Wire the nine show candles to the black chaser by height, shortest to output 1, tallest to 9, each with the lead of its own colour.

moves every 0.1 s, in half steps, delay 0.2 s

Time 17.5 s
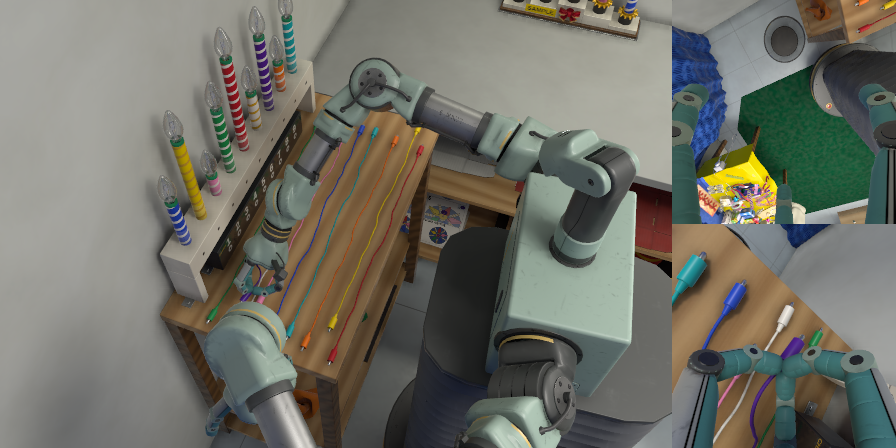C555 R448811428458581459410470531002t500490632i506503630m492506632e516719485 L470735333500600500528500596142t500582647i571459647m429459647e506695276

R537494531498514499500e532508554
R537494531497514501500e540524568
R542494543497520501500e556542587
R557490574498528503500e585556613
R573490610497538505500e613558628
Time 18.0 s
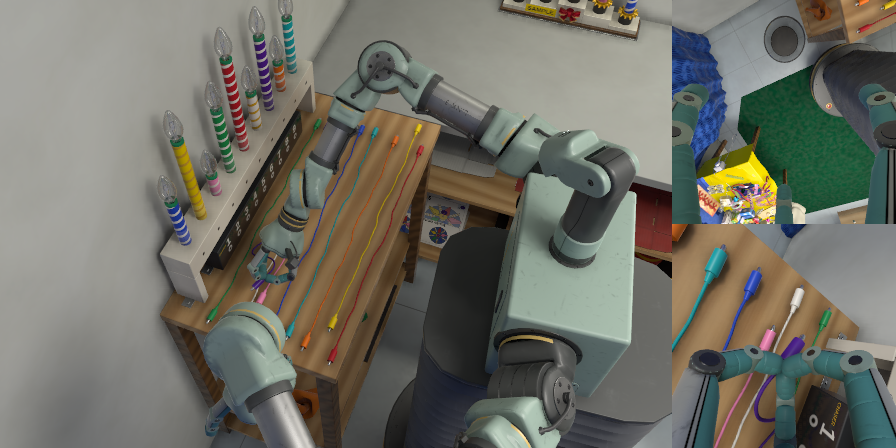C555 R454809434455581462414471541001t500490633i506503630m492506633e521715491 L470736333500600500528500596142t500582647i571459647m429459647e506695276

R581490638498544506500
R579494652497546508500
R575500656498546506500
R566506658498544506500
R558510659498546506500e624522562
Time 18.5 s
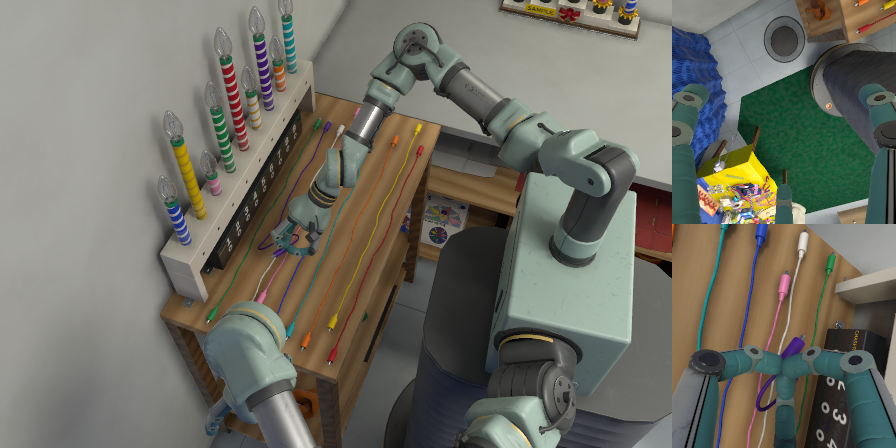C555 R467807454445579473426469560001t500490633i506503630m492506633e542725514 L470735333500600500528500596142t500582647i571459647m429459647e506695276

R549516663498546506500
R540522665498550506500
R529528665498554506500
R512534661500560507500
R494538648502564508500e518534505
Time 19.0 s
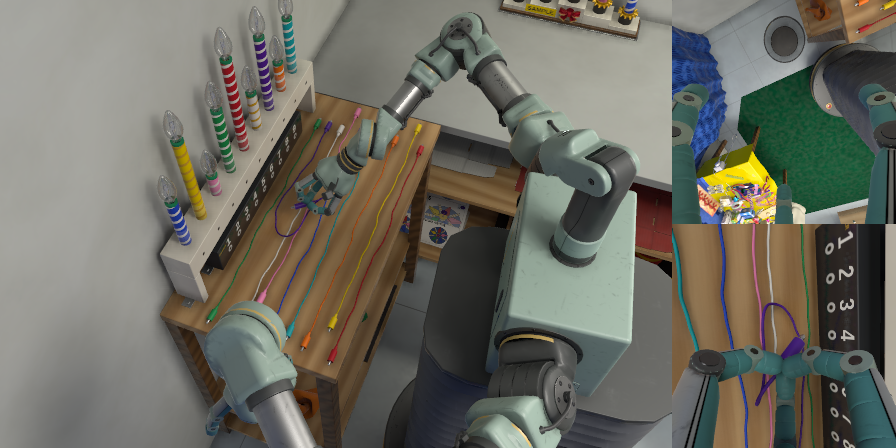C555 R477809486436576490449468580001t500490633i506503630m492506633e566731526 L470735333500600500528500596142t500582647i571459647m429459647e506695276

R474540623502568508500e487546494
R463538593502562508500t500507496i496497497m508494493e464550487
R456532562501546506500t500508495i495497496m509493492e456544484
R462526538502528504500i493496495m510492491
R474516519i494496496m510492492
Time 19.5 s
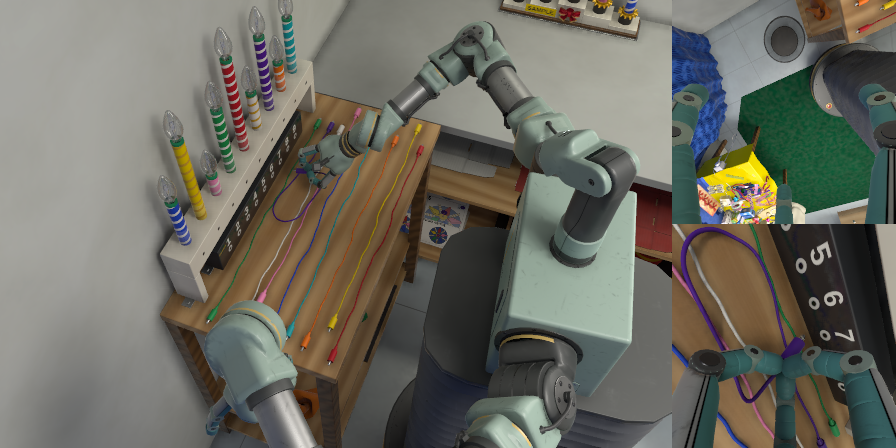C555 R475816514434573518487466593001t500491633i506503630m492506633e571739528 L470735333500600500528500596142t500582647i571459647m429459647e506695276

Rt500506496i496498498m508494494
hold
hold
hold
hold
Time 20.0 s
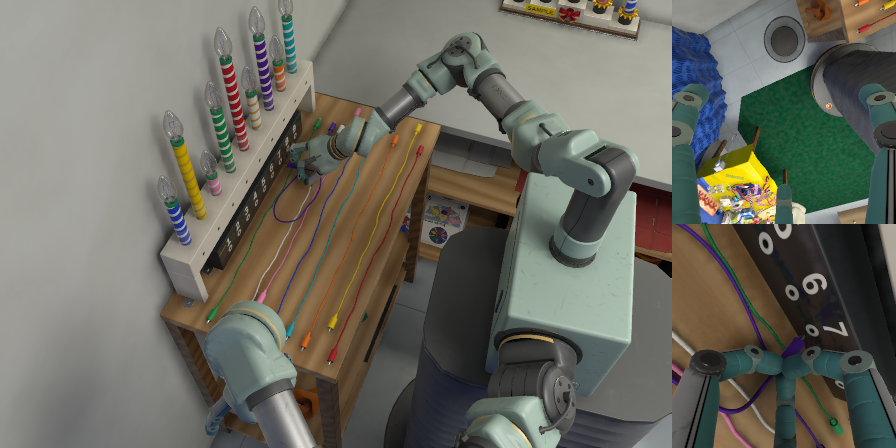C555 R470819519436572526499465594001t500491633i506503630m492506633e566743526 L470735333500600500528500596142t500582647i571459647m429459647e506695276

hold
hold
R501500498
hold
hold
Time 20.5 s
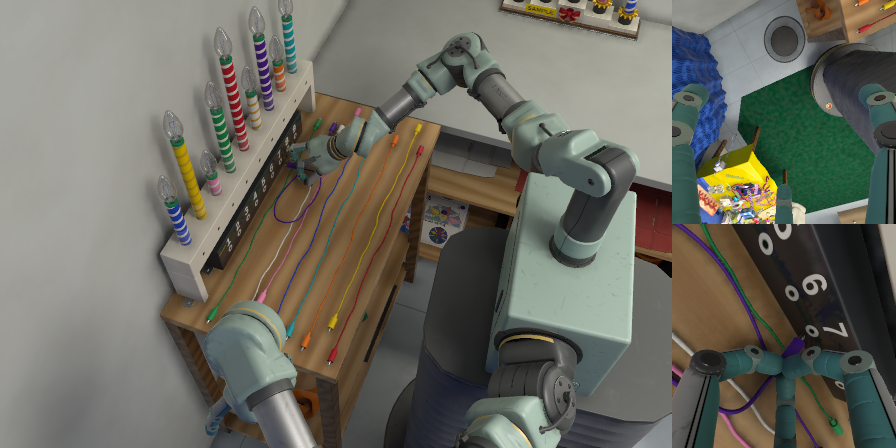C555 R470819519436572526499465594001t500491633i506503630m492506633e566743526 L470735333500600500528500596142t500582647i571459647m429459647e506695276

hold
R501502498500502500500
R494500501500510500500
R487500501500520500500
R482500505502520501500e472518487
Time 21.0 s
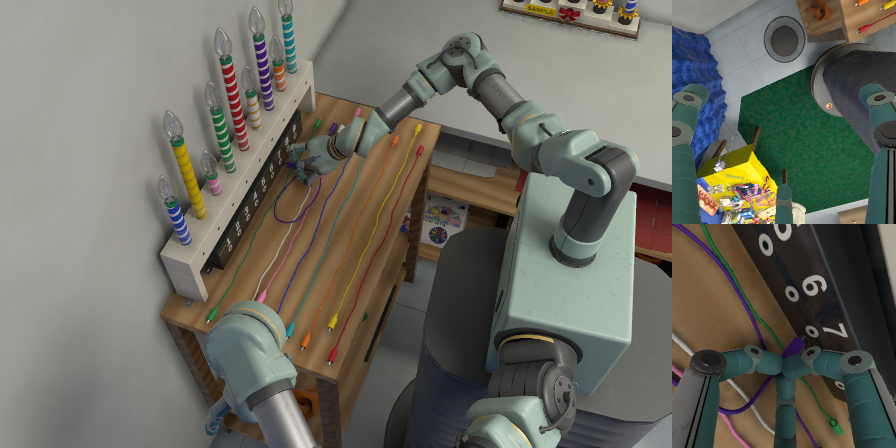C555 R470819519436572526500465594001t500491633i506503630m492506633e566743526 L470735333500600500528500596142t500582647i571459647m429459647e506695276

R480500506e480518490
R477500509
R476500511
R475500513
R473498513t500507495i495497496m509493492
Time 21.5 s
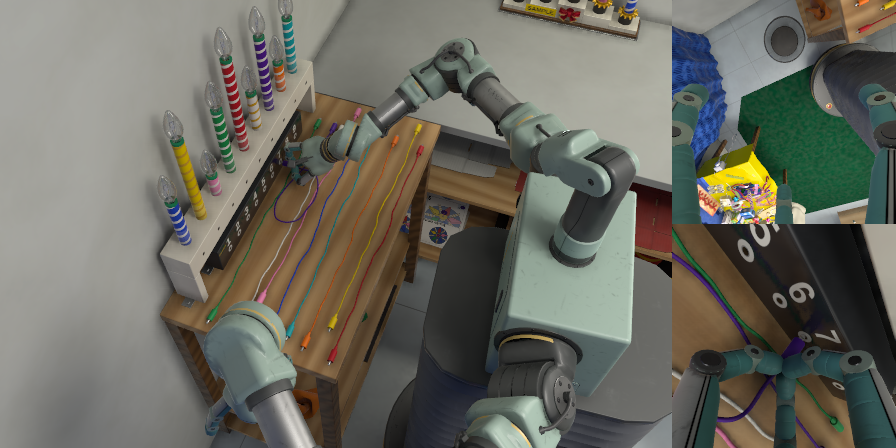C555 R467819520438572533509465593001t500491633i506503630m492506633e562746524 L470735333500600500528500596142t500582647i571459647m429459647e506695276

R475498513t500508495i494496496m511493492
R482498510t500509494i493496495m512492491
hold
hold
hold
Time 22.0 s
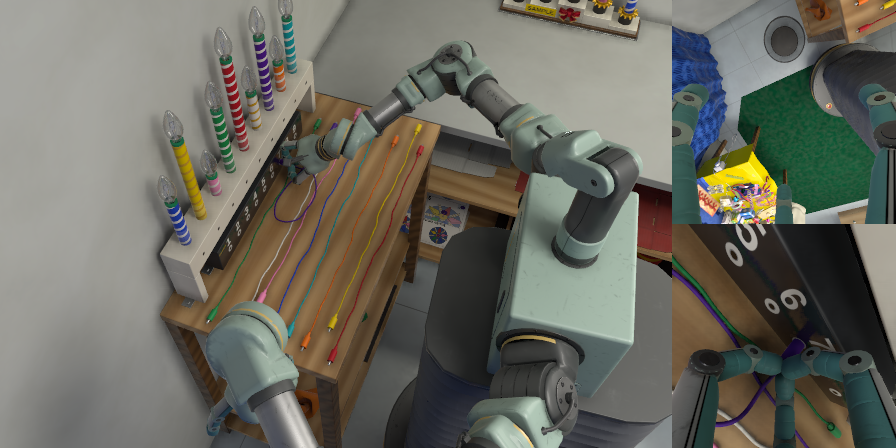C555 R465819521439572533508465593001t500490632i505503629m492506633e560746523 L470735333500600500528500596142t500582647i571459647m429459647e506695276

hold
hold
hold
R493500503i494496496m512492491
R501500498500500500500t500505496i498498498m508495493
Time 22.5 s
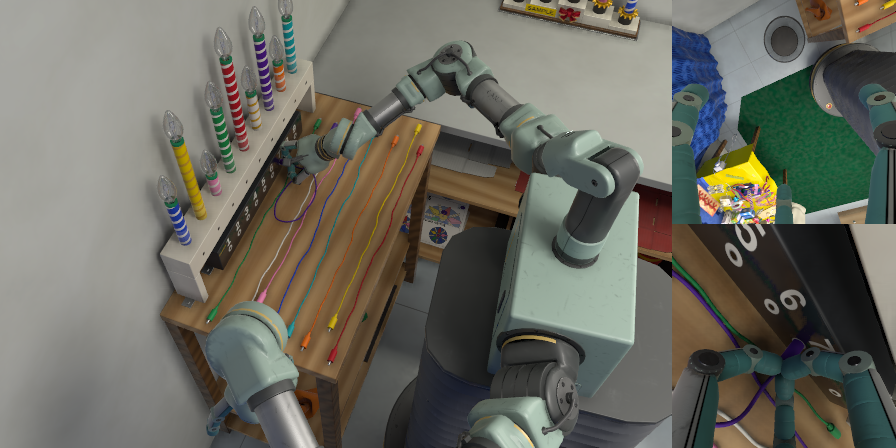C555 R465819521439572532508465593001t500490632i505503629m491506633e560746523 L470735333500600500528500596142t500582647i571459647m429459647e506695276

R505500496t500498499i505502501m500499497
R510496492t500493500i510505503m494503499
R521484478497496501500t500492501i511506504m493503500
R532466456497488501500t500495501i508505504
R531450420494474498500t500493501i508505502m492504501
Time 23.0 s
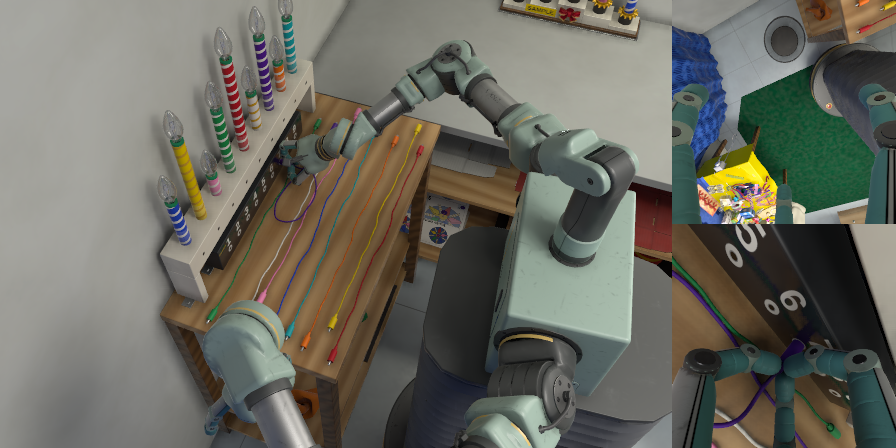C555 R465818521439572532508465593009t500486632i510505630m489507632e561746523 L469736333500600500528500596142t500582647i571459647m429459647e506695276

R519440384492462497500t500496500i504502500m496502500e509460508
R497440354490456496500t500492500i507504500m493504500
R479448338489454495500t500497500i502501500m498501500
R463456333489458495500t500492500i507504500m493504500
R453464331490460496500t500497500i502502500m498501500e411476461
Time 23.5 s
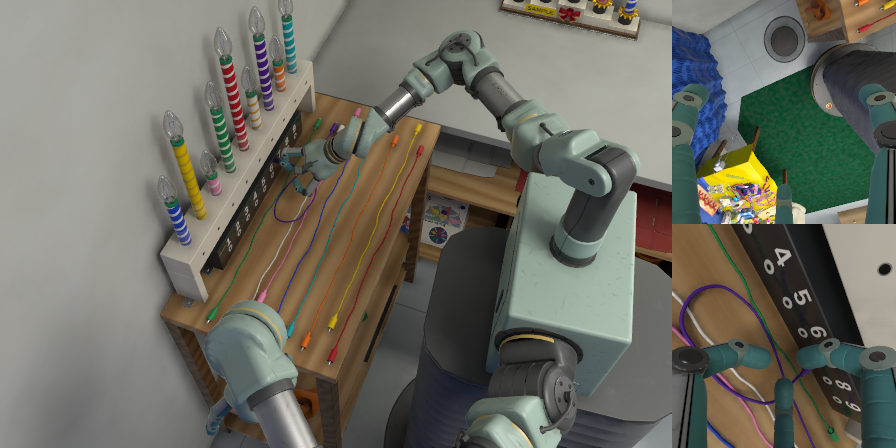C555 R468809502435574517489469595030t500477632i520511633m480511633e564741525 L470735333500600500528500596142t500582647i571459647m429459647e506695276

R446468331492462495500t500492501i507504501m493504501e399474450
R441474331493464496500t500498500i502501500m498501500e390478438
R436480332494464494500t500494503i507504504m493504504e388480430
R432484334494464494500i505503503m495503503e385482416
R428490337494464494500t500493507i508505507m492505507e389486409
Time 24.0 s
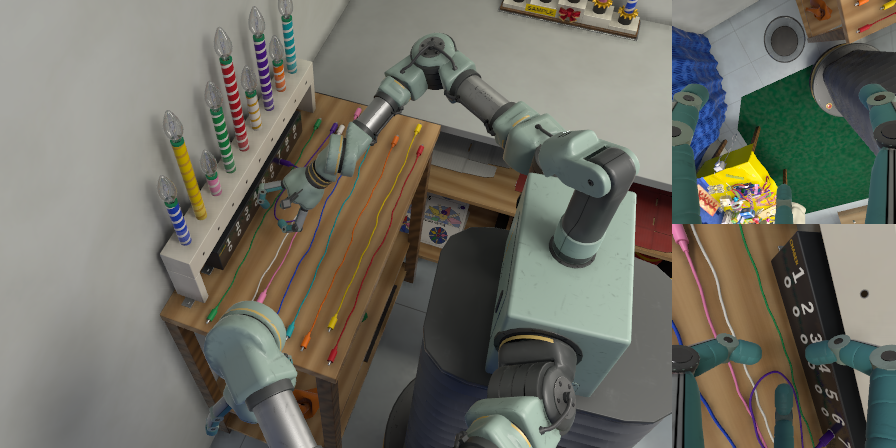C555 R458802469436577495464475590044t500470633i526515633m474515633e548737518 L470736333500600500528500596142t500582647i571459647m429459647e506695276

R425496337493464493500t500496504i504502504m496502504e391488399
R421504337493462493500t500493509i507504509m493504509
R418512342494458491500t500497503i501501502m499501502
R415526350495454490500t500494506i505503506m494503506
R416538367495450490500t500496503
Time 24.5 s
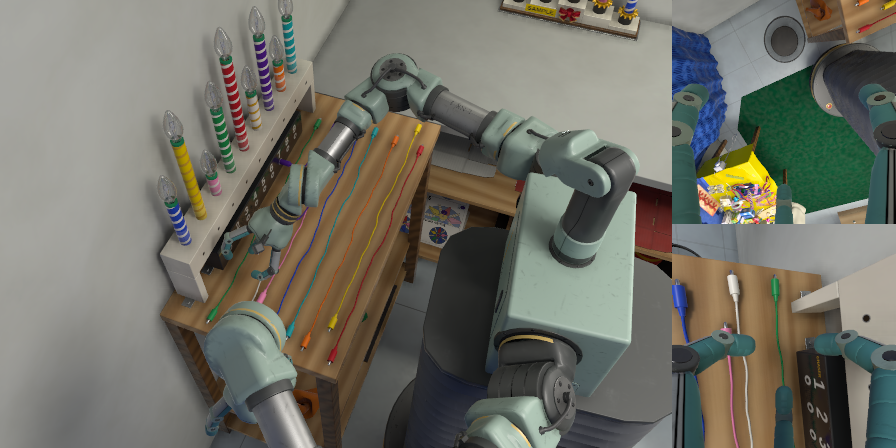C555 R444801437443579477442481579064t500461642i535520643m465520643e527734500 L470736333500600500528500596142t500582647i571459647m429459647e506695276

R431546400495456492500
R451546436496466495500t500497501m499501501
R474534470497478498500
hold
R499508497
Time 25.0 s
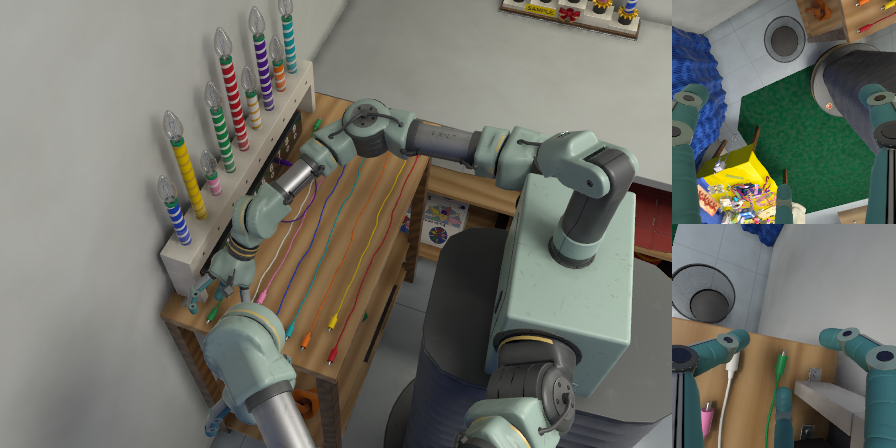C555 R430808415457582461421488560075t500455646i539523647m460523647e512742477 L469736333500600500528500596142t500582647i571459647m429459647e506695276

hold
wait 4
R503500502
R505500503
hold
hold
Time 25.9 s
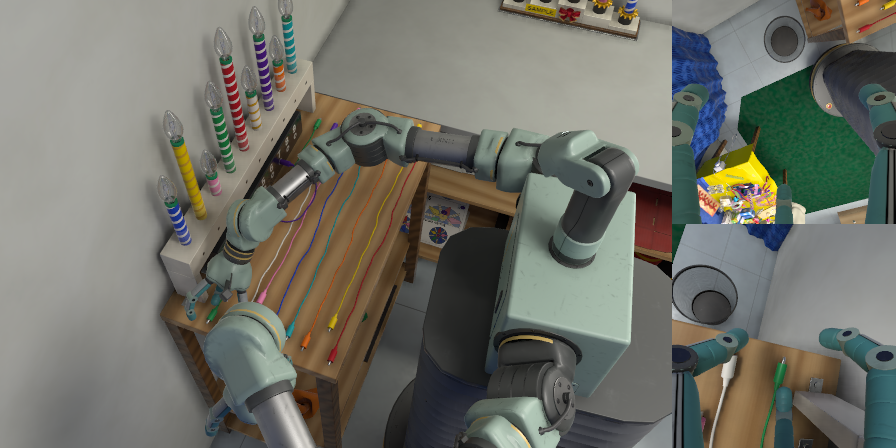C555 R429810414459581459419488558075t500455647i539523647m460523647e511746475 L470736333500600500528500596142t500582647i571459647m429459647e506695276

hold
R497506505
R490512508
R484520511
R482524510
